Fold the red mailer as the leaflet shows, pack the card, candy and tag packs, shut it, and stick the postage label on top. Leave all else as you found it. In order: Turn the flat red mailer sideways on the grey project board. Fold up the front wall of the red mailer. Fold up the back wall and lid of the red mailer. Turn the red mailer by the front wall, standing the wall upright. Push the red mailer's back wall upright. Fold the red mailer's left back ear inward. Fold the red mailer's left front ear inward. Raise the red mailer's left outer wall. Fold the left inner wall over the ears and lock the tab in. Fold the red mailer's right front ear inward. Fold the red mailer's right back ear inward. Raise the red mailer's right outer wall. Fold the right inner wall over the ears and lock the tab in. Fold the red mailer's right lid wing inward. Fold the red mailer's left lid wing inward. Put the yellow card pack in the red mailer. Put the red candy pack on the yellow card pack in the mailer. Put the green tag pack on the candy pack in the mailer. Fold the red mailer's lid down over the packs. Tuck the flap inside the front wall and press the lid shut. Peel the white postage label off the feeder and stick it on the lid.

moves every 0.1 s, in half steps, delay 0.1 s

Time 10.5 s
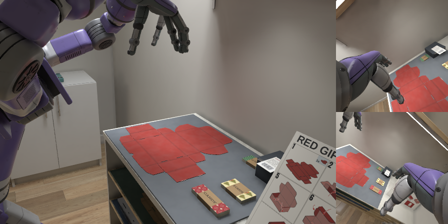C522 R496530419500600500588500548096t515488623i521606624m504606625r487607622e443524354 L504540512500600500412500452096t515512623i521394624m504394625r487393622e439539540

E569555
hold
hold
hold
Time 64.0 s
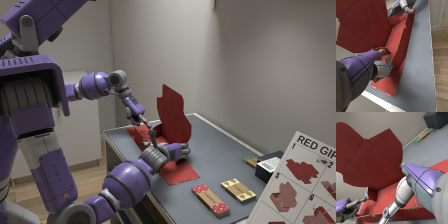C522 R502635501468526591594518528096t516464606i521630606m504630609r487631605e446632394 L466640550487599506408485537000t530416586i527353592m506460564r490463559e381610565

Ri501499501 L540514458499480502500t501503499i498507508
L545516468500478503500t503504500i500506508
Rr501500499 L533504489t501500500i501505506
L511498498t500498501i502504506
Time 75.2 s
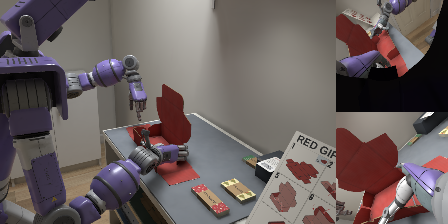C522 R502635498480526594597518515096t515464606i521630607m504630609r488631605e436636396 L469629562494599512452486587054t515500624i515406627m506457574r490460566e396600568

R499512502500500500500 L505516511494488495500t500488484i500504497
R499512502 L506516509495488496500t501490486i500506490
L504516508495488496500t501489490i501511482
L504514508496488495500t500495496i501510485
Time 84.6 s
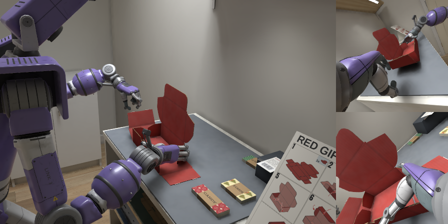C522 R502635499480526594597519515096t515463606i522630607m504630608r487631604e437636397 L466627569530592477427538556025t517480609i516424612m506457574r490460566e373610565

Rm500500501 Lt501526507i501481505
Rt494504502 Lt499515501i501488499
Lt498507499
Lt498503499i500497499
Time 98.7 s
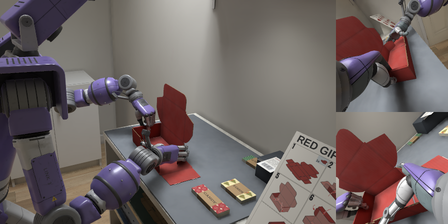C522 R501635499480526595597519515096t515464606i522630607m504631608r488631604e436636397 L482638537512599490429515569000t515463624i516444625m507455561r490457556e391614559

Rr500500501 L500514500i500499500
L500510500t501502500i500498500
L500508500t501502500i500497500m500500501
L500506500t500508500i499492500m500502503r500501502
L500502500t500513501i499487501m500502508r500501505
Rm500499500 L500494500t500514501i499486501r500502506
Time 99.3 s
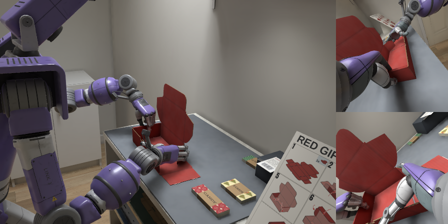C522 R501635499480526595597519515096t515464606i522630607m504631608r488631605e436636397 L482638537511599490429515569007t515469624i516437625m507456562r490458557e392614559

Rr500499500 L500480500m499500512r500502506
L503460500500500503500t500505500i500495500m499499509r500501505
Rm500499500 L504434498505500506500m500499504
L505424496510504510500
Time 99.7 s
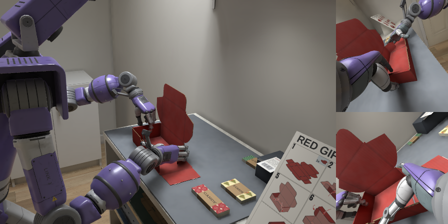C522 R501635499480526595597519515096t515464606i522630607m504630608r488631604e436636397 L482633536510599490429514569024t515480625i515425626m506457574r490460564e393612560

L509442494514514515500m500500499
L513468492513524519500
Rt488503500 L514480491513528519500
L511482491513524517500
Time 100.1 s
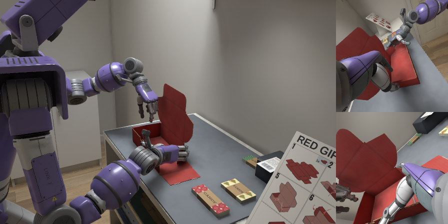C522 R501635499480526595597519515096t515464606i522630607m504630608r488631604e436636397 L483621535499600499435500576026t515481625i515425625m506456574r490460566e404604562

Rr499500500 L509488494509514509500
hold
hold
hold
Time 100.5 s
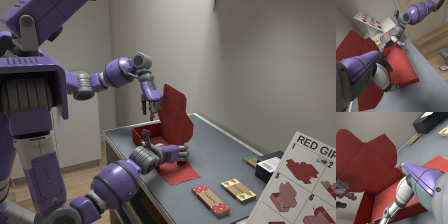C522 R501635499480526595597519515096t515463606i522630607m504630608r487631604e436636397 L484619535492600505445491583026t515481625i515425625m506456574r490460566e411599561

L500502500
Rt488504501 Li500499500
Rr501500500 Lt500505501i500494501m500500507r500501502
Lt500515501i501484501m499495524r500503517
Rm501500500 Lt500524500i504476500m498471544r498483545
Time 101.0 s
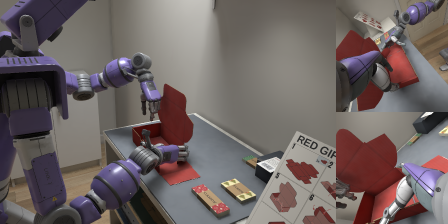C522 R501635499480526595597519515096t515463606i522630607m504630608r487631604e436636397 L484619534493600505444491583028t515483625i515423626m506457576r490460566e411599561

Rt489504502 Lt500524498i505478498m498448541r497450552
Lt500516497i504487497m499452523r498435534
Lm500471505r500458510
Lm500483500r500481498
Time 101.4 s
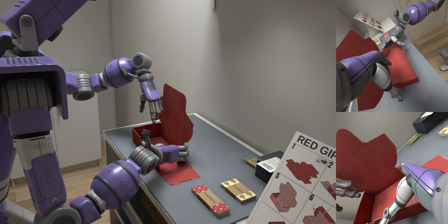C522 R501635499480526595597519515096t515464606i522630607m505630608r488631604e436636397 L484619534493600505444491583094t515511624i520397625m504406626r487407624e411599561

Lr500491498
Rm499500500
hold
Rm499500501
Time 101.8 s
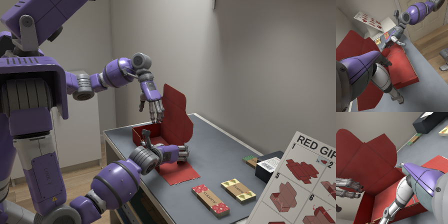C522 R501635499480526595597519515096t515464606i522630607m504630608r488631604e436636397 L484619534493600505444491583096t515512623i520399626m504394626r488394622e411599561

hold
Rr499500501 Lt500494502i501499500m500502500r500502500
Rm500499500 L502508501499502502500t500488502i501504500m500507500r500507500
L502518501t500485501i500509500m500512500r500512500
Rr501500500 L502524501i500510500m500511500r500512500
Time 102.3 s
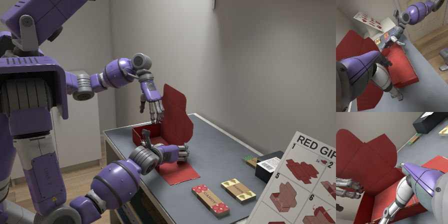C522 R501635499480526595597519515096t515464606i522630607m504630608r487631605e436636397 L484621535492600505445491583083t515501625i521404626m504401626r488401622e411600561

L502524501t500492499i500509499m500511499r500512500
L500524503t500490500i500510500m500512500r500512500
Rr500499499 L500524503t500486500i500510500m500512500r500512500
L502522501i500511500m500512500r500511500
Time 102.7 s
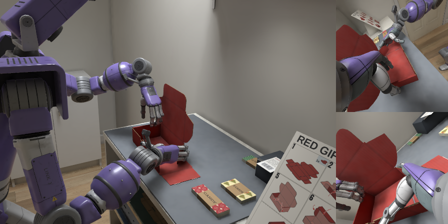C522 R501635499480526595597519515096t515464606i522630607m504630608r488631604e436636397 L484625535492600505445491583056t515488625i521417626m504416625r488417622e410602560

L503522500t500497500i500504500m500505500r500505500
Rm501500500 L503524500t500498500i500504500m500505500r500504500
Rr500500501 L502522501t500495499i500504499m500501499
L502522501t500501500i500502500m500501500r500501500
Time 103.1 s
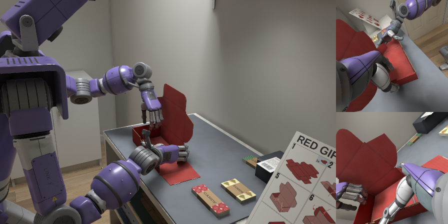C522 R501635499480526594597519515096t515464606i522630607m504630608r488630604e436636397 L484630535492600505445491583044t515483625i521423626m504423625r488423622e409603560

Rt488503501 L502524501t500501500m500501500
L501524498t500501500
L501524498
Rm499500500 L502522501
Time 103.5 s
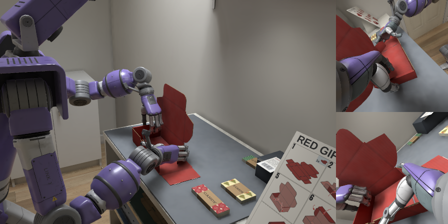C522 R501635499480526595597519515096t515464606i522630607m505630608r488631604e436636397 L484634535492600505445491583042t515482624i521424626m504424625r488424622e408605559

L502524501499500502500
L502524501
Rt488503500r499500500 L503524500
L510520497495500506500
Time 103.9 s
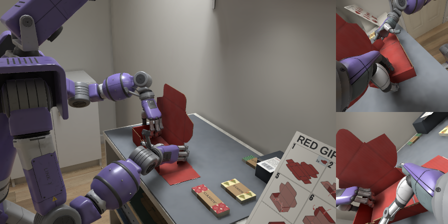C522 R501635499480526595597519515096t515464606i522630607m504630608r488631604e436636397 L484639535491600504445491583042t515481624i521424626m504424625r488424622e408607558

L516518494489500515500
R511506498498496503500 L518516496490500517500
R528498495492492511500 L512514497493500513500
R543494482495492511500 L506512499496500505500
